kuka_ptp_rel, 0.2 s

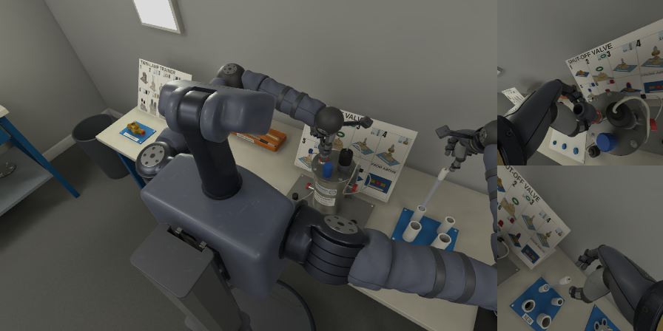R joints 55 69 -39 97 75 -73 8, 565 -405 351, 0 0 -100, 98 22 0, 44, tips 15 17 124, 24 76 125, 7 76 125, -10 40 66, -21 39 59. L joints 101 3 -98 98 68 -101 121, 493 -52 325, 0 1 -100, -89 -46 0, 34, tips 15 -20 124, 24 -70 125, 6 -69 125, -10 -42 56, -22 -42 51. Torso joints 766. Base. Camera -184 -274 1034, 51 43 -75, 53 -84 -12

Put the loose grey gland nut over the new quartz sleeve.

R: PTP_REL {A1 0.08, A2 -0.21, A3 -0.07, A4 -0.31, A5 -0.07, A6 -0.04, A7 -0.15}
R: GRIP(44.1)
L: PTP_REL {A1 -0.15, A2 0.13, A3 0.09, A4 -0.04, A5 -0.19, A6 0.32, A7 -0.02}
L: GRIP(19.3)
